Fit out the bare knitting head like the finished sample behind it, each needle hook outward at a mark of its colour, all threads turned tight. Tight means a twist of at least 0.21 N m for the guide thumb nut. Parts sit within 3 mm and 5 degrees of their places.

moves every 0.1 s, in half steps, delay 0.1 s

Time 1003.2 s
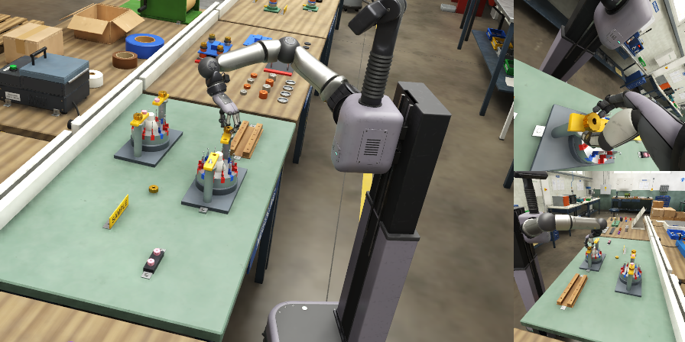C531 R502710665500600500580500440035t512515604i520563605m505563605r492534555e544655712

R502498498500378500500
R502498498500414500500
hold
R502498498500488500500
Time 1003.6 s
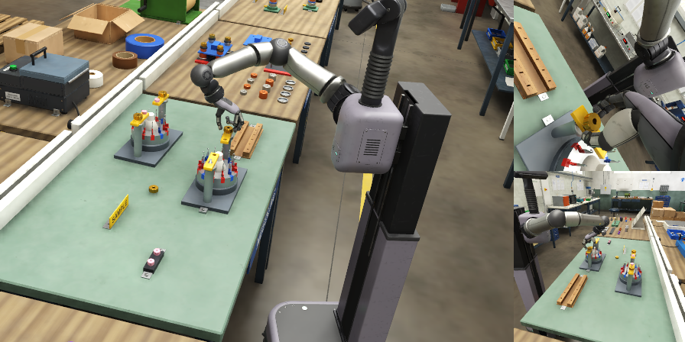C531 R502710665500600500600500504035t512515604i520563605m505563605r492534555e537654702

hold
hold
Rt500503500i500497500m500497500
Rt500505500i500495500m500495500
R502500498502502500500i500495500m500495500
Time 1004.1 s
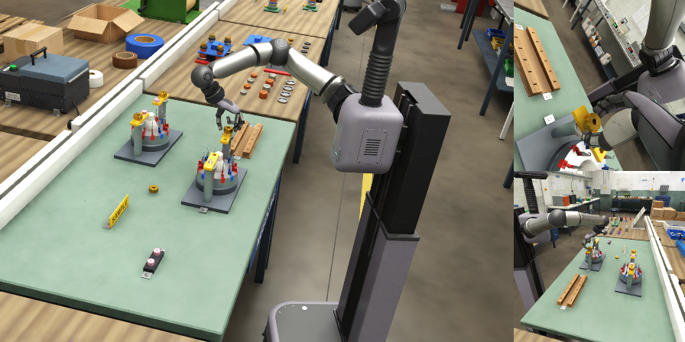C531 R502710665500600500599500515034t512516604i520563605m505562605r492534555e537654701

R502500498500504500500t500504500i500495500m500495500
R500498498500510500500i500495500m500498500
R500498498500524500500t501508499i499495499m500496499e505508513
R500500498502558500500t502518495i498491497m499491496r500500498
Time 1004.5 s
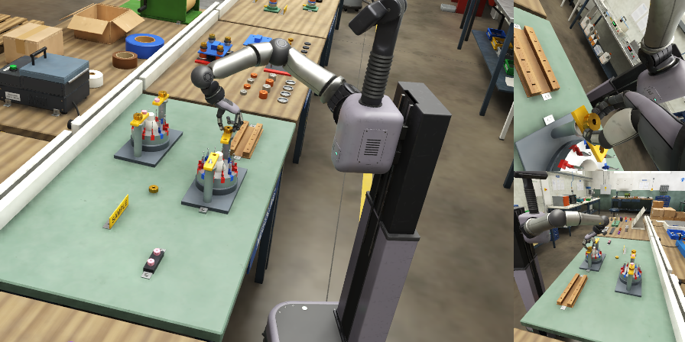C531 R502710665500600500599500512026t512519604i520558606m505558606r492534555e537654701

R500500498500594500500t503527490i498487495m499487494
R500500498500616500500r500500497
R502498498500624500500t503526491i498485496m500486495
R502498498500624500500r500500498
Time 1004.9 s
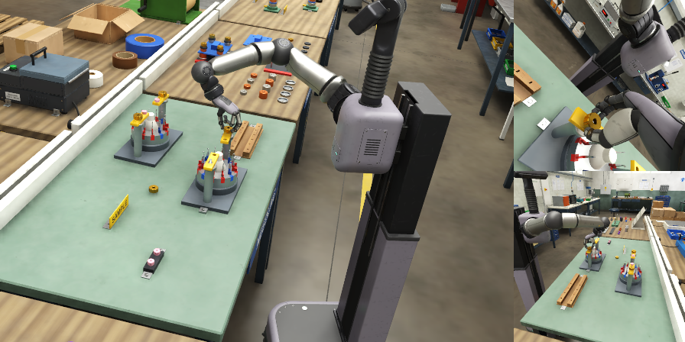C531 R502710665500600500596500472023t512522604i520557605m505557605r492534553e541655708

R502498498500626500500r500500498e572510576
R500498498500626500500t504526490r500500498
R500498498500626500500
R500498498500624500500r500500498
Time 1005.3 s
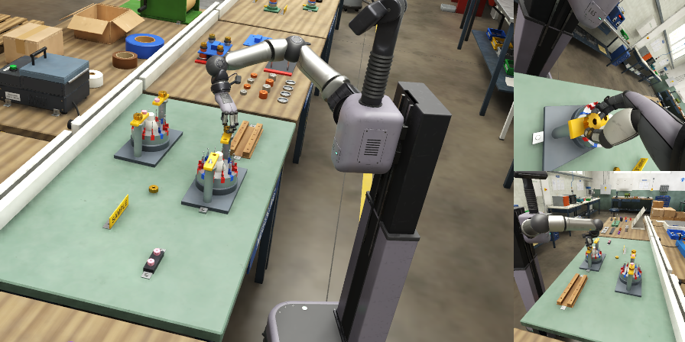C531 R502710665500600501548501412022t512522604i520557605m505557605r492534551e553656721

R500500498500624500500e577516549
R500500498498618502500
R500498498498614502500r500501498
R498498498498608500500
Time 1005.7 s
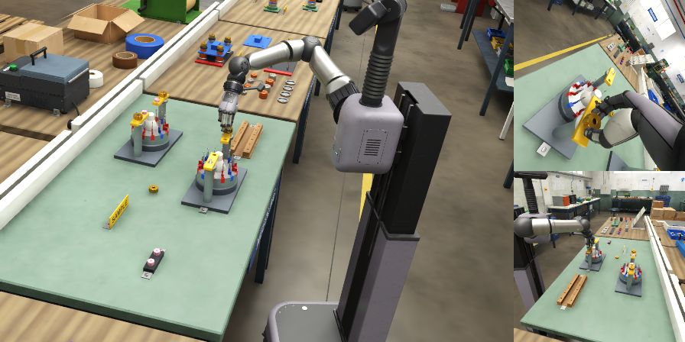C531 R502710665500600501463501407022t512522604i520557605m505557605r492534549e568658731

R500500498500606500500e518476498
R500500498500608500500e498488496
R498500498500612500500r500501500e477488487
R498498498500618500500
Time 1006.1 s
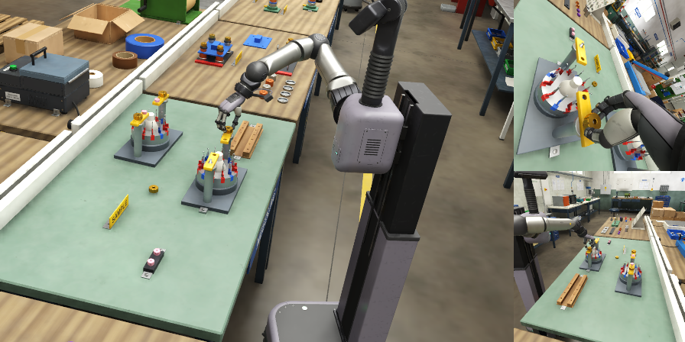C531 R502710665501600501413501451022t512522604i520557605m505557605r492535547e572655732

R498498498500624502500e440434441
R498498498500626502500
R498498498500626502500
R498498498500626500500
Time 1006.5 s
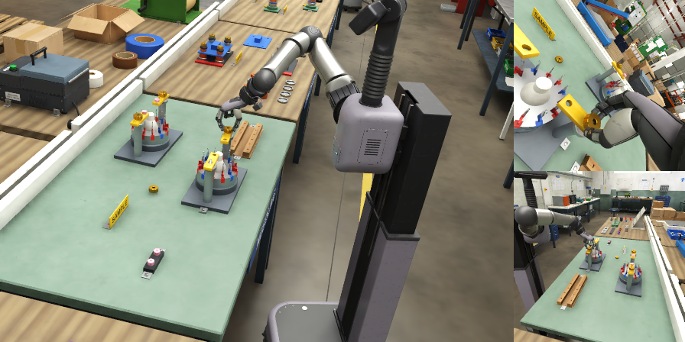C531 R502710665501600500403501524022t512522604i520557605m505557605r492536547e563645722

R500498498500626500500
R500498498500626500500
R500498498502626500500
R500500498502626500500
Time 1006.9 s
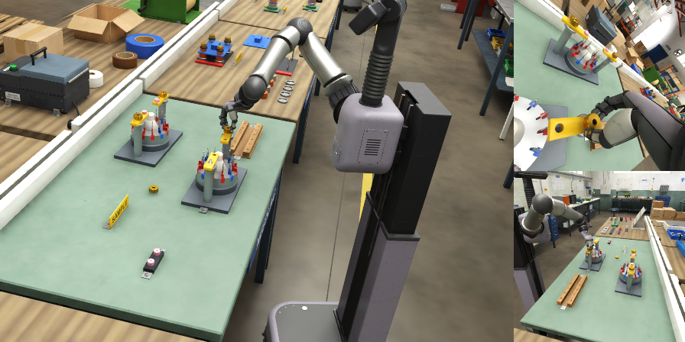C531 R502710665501600499450501586022t512521604i520556605m505556605r492536547e551636704

R502500498502624500500e467492422
R502498498500612500500e482484424
R500498498500572502500
R500498498500532502500
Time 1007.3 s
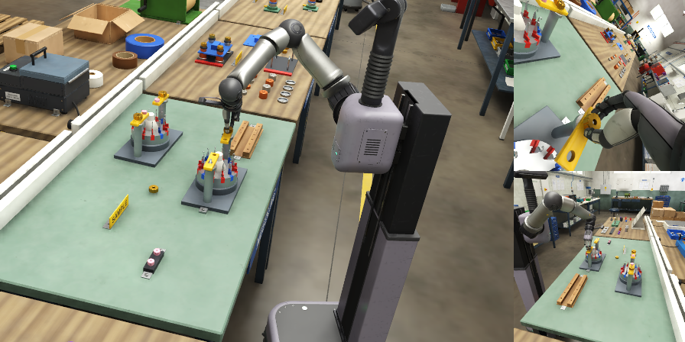C531 R502710665501600500525500597022t512522604i520556605m505557605r492536547e544633689

hold
hold
Rt505524491i498487496m499488495e503492492
R500498498500498500500t502511497i499494498m500494498
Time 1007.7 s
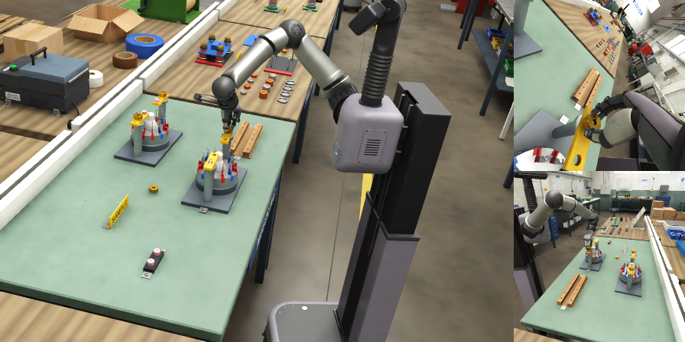C531 R502710665500600500538500592022t511522604i520556605m505557605r492536547e544633686

R502498498500496500500t500499500i500501500m501500500e508486485
R502498498500488500500t500498500i500502500m501502500e510486487
R500498498500454500500t500497500i500503500m500503500
R500498498500416500500t500497500i500504500m500504500e530478521
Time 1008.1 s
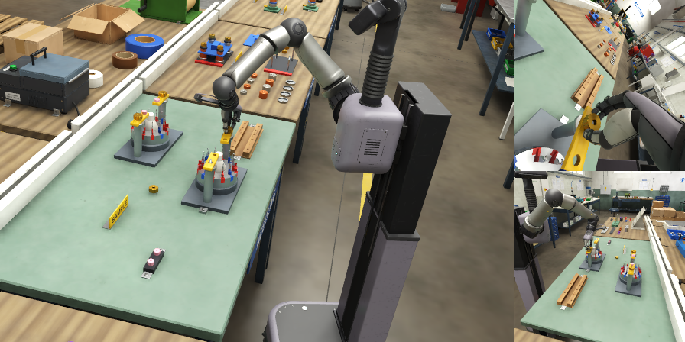C531 R502710665500600500535500594026t512519604i520558606m506558605r492536547e545631683

R502500498500390500500t500495500i500505500m500505500r500499503
R502498498500382500500t501497500i500503500m500503500r500499504e541488565
R502498498500382500500r500499504e543500581
R502498498500382500500r500499505
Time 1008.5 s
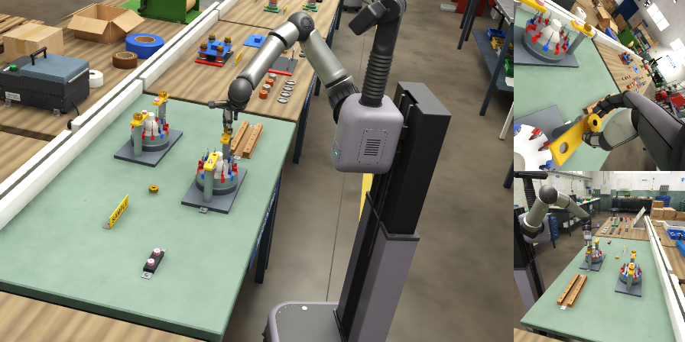C531 R502710665500600500476500597035t512515604i520563606m505563605r492535549e551627690

R502498498500382500500r500499504e556518597
R502498498500380500500
R502500498500380500500r500500502
R500500498500380502500e558578615
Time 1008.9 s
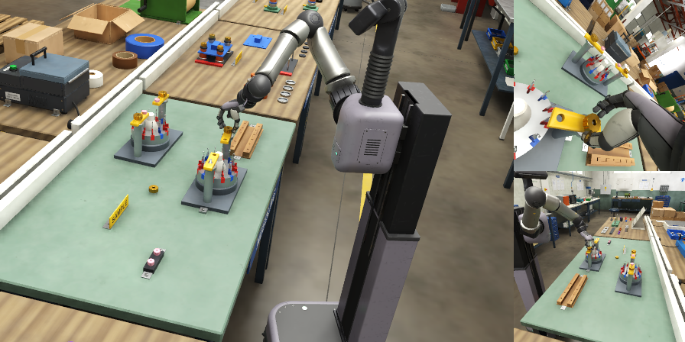C531 R502710665501600500416501554035t512515604i520563606m505563605r492534554e561630707

R500500496500380502500e547624620
R500500498500382500500e541636605
R500500500500384500500e530618572
R498498500500388502500
